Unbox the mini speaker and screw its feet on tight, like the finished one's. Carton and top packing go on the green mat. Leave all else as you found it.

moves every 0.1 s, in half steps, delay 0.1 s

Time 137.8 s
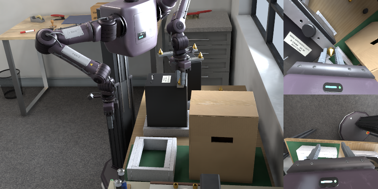C527 R447727625501600500499500600070e384617631 L537693658500600500542500409025e555572713

L502498504500604500500e494500496
L502498504500604500500e496500497
L501498502497604499500
L501498502497602499500
L501498502499596498500
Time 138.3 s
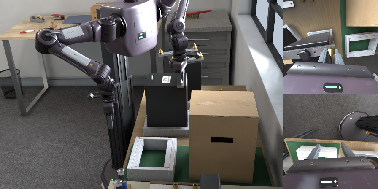C527 R447727625501600500499500600070e384617631 L537693658500600500447500415025e551570713

L501498502500560500500
L501498502498520501500
hold
hold
L501498502500500500510
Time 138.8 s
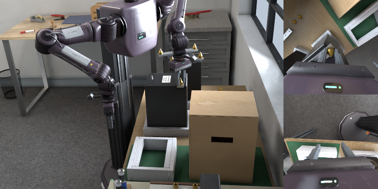C527 R447727625501600500499500600070e384617631 L537693658500600500420500439025e549568712

hold
hold
hold
hold
hold
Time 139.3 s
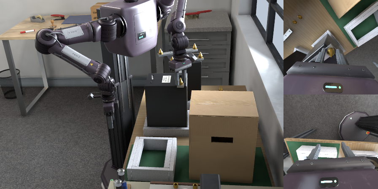C527 R447727625501600500499500600070e384617631 L537693658500600500420500440035e549568712

L497500504500492500500
L497500504500456500500
L499498503500418500500
L502498504500400500500
L502500504500398500500
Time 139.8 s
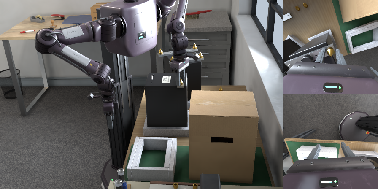C527 R447727625501600500499500600070e384617631 L537693658500600500461500408035e554571713

L499500503500398500500
L499498503500398500500
L499498503500396500500
L499498503500396500500
L499500503500398500500
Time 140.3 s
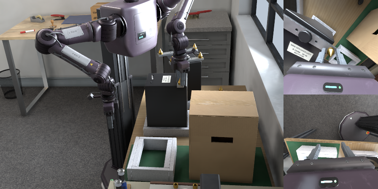C527 R447727625501600500499500600070e384617631 L537693658500600500555500417035e564579714

L499500503500398500500e520524499
L500498504500398500500
L500498504500398500500
L499498503500396500500
L501500502500396500500
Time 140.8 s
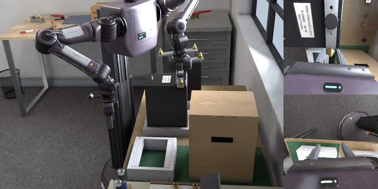C527 R447727625501600500499500600070e384617631 L537693658500600499600500499035e570586715

L499500503500398500500
L499500503500398500500e512524497
L499498503500398500500
L499498503501398502500
L500500504501396502500
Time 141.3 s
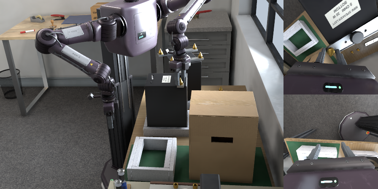C527 R447727625501600500499500600070e384617631 L537693658500600500556501583035e575594715

L502500504500396500500e508524498
L499498503502398499500e503514496
L499498503502398499500e495500494
L497498504500398500500
L499498503500404500500e497496499
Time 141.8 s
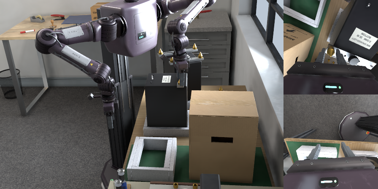C527 R447727625501600500499500600070e384617631 L537693658500600500463500593035e576598715

L500500504500440500500
L501498502500480500500
L499500503e496496495
L499500503500500500465
hold
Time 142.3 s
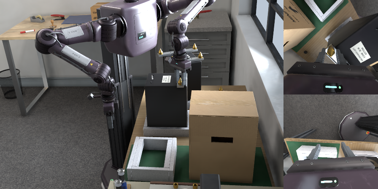C527 R447727625501600500499500600070e384617631 L537693658500600500439500579035e575596715

hold
L500498504
hold
hold
L499498503500508500500
L499498503498546501500
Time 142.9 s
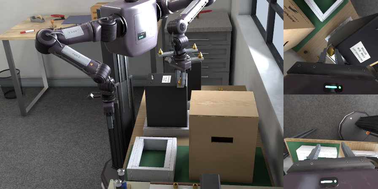C527 R447727625501600500499500600070e384617631 L537693658500600500440500580025e575596715

L499498503498586501500
L499498503500604500500e486470498
L499498503499608498500
L499498503497608499500
L499498503498606501500e481470498
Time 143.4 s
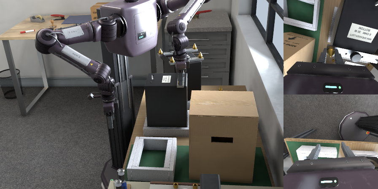C527 R447727625501600500499500600070e384617631 L537693658500600500520500598025e572590715

L499498503498606501500
L499498503497608499500
L499498503498608501500
L499498503498608501500e474470497
L499498503498608501500
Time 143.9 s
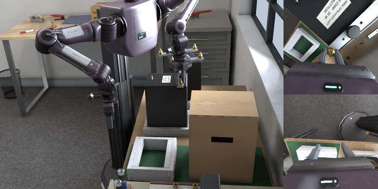C527 R447727625501600500499500600070e384617631 L537693658500600500594500534025e566581714

L499498503498606501500
L499498503498608501500
L499498503498608501500e466472494
L499498503498608501500
L499498503500608500500
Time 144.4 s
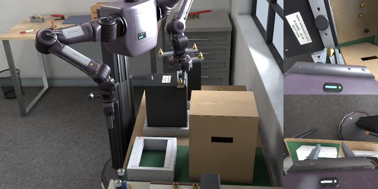C527 R447727625501600500499500600070e384617631 L537693658500600500578500438025e558573713

L499498503499608498500e476486496
L500498504500608500500e490496498
L503500505500610500500e499500498
L502500504498604501500e496500497
L499500503500566500500
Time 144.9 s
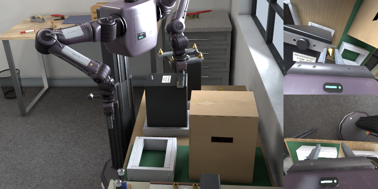C527 R447727625501600500499500600070e384617631 L537693658500600500489500401026e554571713

hold
L499498503
hold
L499498503498504501500
L499498503498522501500
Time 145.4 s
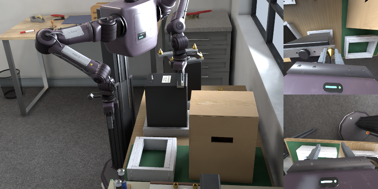C527 R447727625501600500499500600070e384617631 L537693658500600500470500405025e554571713

L499498503500540500500
L499498503500530500500
hold
hold
L501498502500504500513
hold
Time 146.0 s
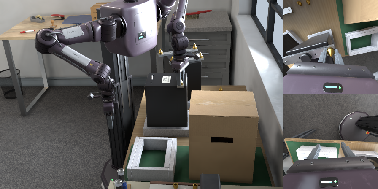C527 R447727625501600500499500600070e384617631 L537693658500600500454500411025e552570712

hold
hold
L500496504500500500500
L501478506500494500500
L503462507498488501520
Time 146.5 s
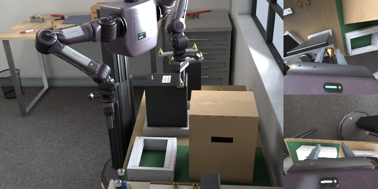C527 R447727625501600500499500600070e384617631 L537693658500600500453500412038e552569714

L507464510500480500500
L510474513500472500500
L510482511500468500500
L511488510500466500500
L512490512500466500500
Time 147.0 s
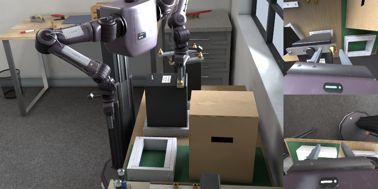C527 R447727625501600500499500600070e384617631 L539685660500600500475500403058e555566720

L516490515500468500500
L523490520500468500500
L530490526500466500500
L539492530500468500500
L546494536500468500500
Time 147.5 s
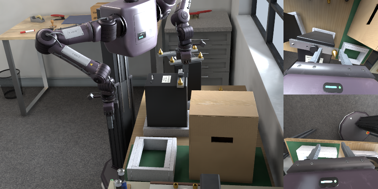C527 R447727625501600500499500600070e384617631 L546682664499600499507499400058e561566727

L550496540500468500500e531506538
L554496543500468500500e546518545
L557496546500468500500e556530553
L560496547500468500500e556538557
L563498548502466499500e553542559
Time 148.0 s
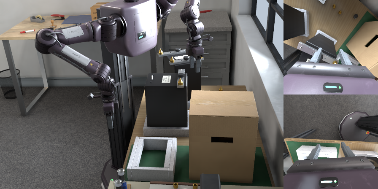C527 R447727625501600500499500600070e384617631 L561681675499600499538499407058e574572741

L561500549502466499500e546544560
L562500550500468500500e541546562
L562500550500468500500e531538561
L563500550499468498500e526538559
L564502551499466498500e518536556
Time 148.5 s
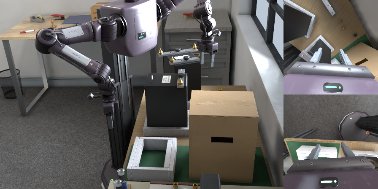C527 R447727625501600500499500600070e384617631 L578682688499600499565500424058e584583759

L565502553500466500500
L568502554500466500500
L567504552497464499500
L562508550497466499500
L554512543499472498500
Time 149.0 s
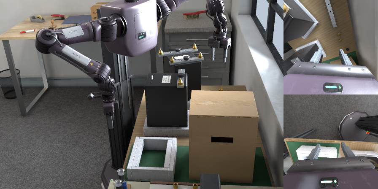C527 R447727625501600500499500600070e384617631 L596683702500600498586499449058e585590774

L543514535500478500500
L530514526500484500500
L518512516499488498500
L509508509e504514505
L503506505500498500500e505516502
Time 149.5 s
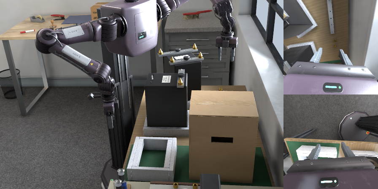C527 R447727625501600500499500600070e384617631 L606687709501600497594498465058e586594779

hold
hold
hold
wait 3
L498500501
L497500499
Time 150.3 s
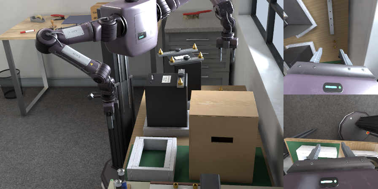C527 R447727625501600500499500600070e384617631 L606687709500600497594499465058e586595779

hold
hold
L499498503
B499500499
B491499489
B477499472
